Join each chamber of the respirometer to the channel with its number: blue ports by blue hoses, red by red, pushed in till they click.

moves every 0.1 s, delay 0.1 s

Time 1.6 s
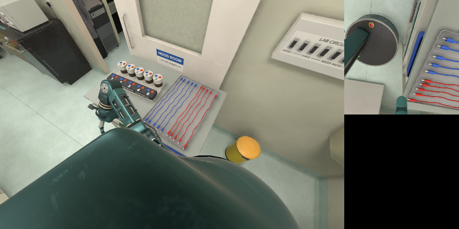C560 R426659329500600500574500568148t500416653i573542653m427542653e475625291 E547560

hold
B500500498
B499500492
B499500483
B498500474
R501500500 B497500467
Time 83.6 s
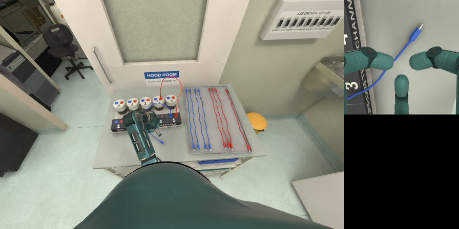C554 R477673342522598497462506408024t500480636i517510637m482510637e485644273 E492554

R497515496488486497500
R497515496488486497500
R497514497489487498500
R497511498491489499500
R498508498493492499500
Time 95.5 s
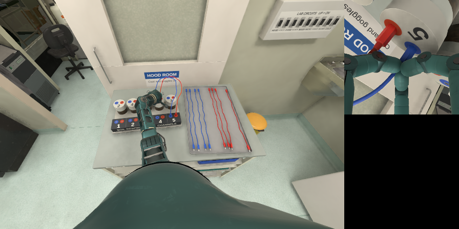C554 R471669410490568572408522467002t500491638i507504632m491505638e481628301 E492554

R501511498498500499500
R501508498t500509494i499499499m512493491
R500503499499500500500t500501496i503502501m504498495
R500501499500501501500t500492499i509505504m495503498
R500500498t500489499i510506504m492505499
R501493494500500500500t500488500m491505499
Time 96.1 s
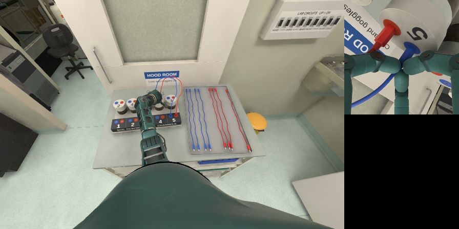C554 R471669409490569572408521468009t500488636i512507634m489506636e481628299 E492554

R503483488t500490501m494503501
R504473481499500500500
R503465474497500500500t500500501
R502459470492500499500t500503500
R500458468487500498500
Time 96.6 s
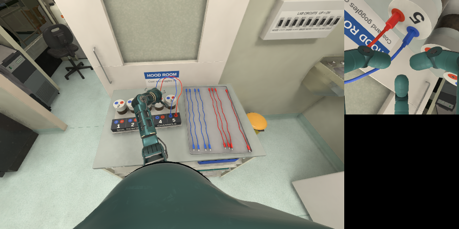C554 R472654398491572568408520467025t500478637i517510636m482510637e482634293 E492554

R499460465484500497500
R500464463484499498500
R501472458488499499500
R503485452
R506495448
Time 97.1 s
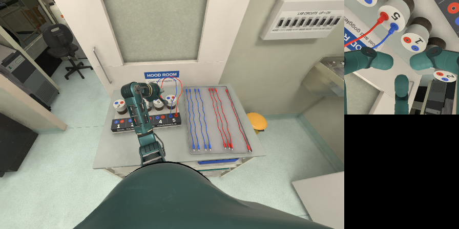C554 R473638375492585552409515462024t500480637i517510636m482510637e480634292 E492554

R509499447501501500500
R519502455500501499500
R535505470497500499500
R547508482494500499500
R552509489493500499500
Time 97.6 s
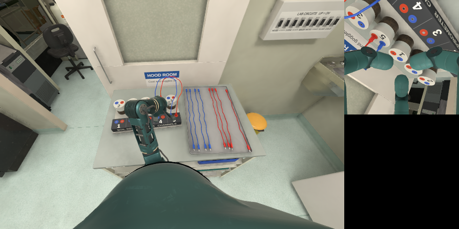C554 R487639355494587549409515462024t500480637i517510636m482510637e488642280 E492554

R552508492493500499500
R551507492494500498500
R551508491494500498500
R552508491494500498500
R552508492494500499500
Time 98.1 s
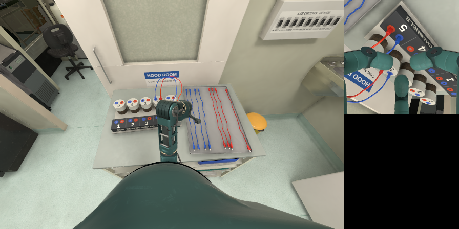C554 R515644350495592538409512460024t500480637i517510636m482510637e500643279 E492554

R552508492494501499500
R552508492495500498500
R551509491495500498500
R550511491495500499500
R550514492494500499500
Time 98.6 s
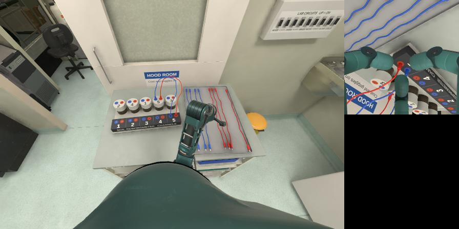C554 R540648345496596529409509459024t500480637i517510636m482510637e510643279 E492554

R549518492494499499500
R546523493495499499500
R543528493495499500500
R540532493495499500500
R539535494496499500500
